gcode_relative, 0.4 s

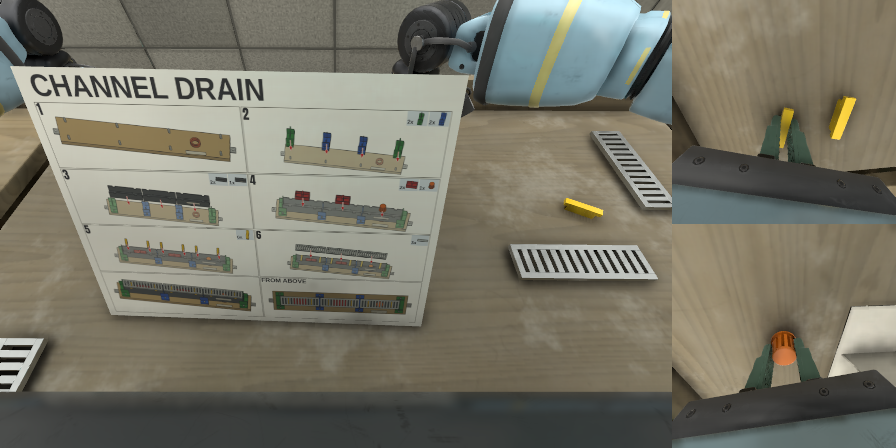R 598 -79 33, -3 20 -98, -99 -17 0, 29. L 662 440 15, 0 0 -100, -93 36 0, 11. Base. Head 0 56. Camera 205 0 414, 56 0 -83, 0 -100 0

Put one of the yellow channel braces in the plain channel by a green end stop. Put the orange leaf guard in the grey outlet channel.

T1 G91 G1 X-5.9 Y-15.0 Z16.0 A0.1 B-0.1 C3.4 S22.8
T2 G91 G1 X-11.4 Y-2.2 Z20.0 A0.0 B0.0 C0.0 S7.5
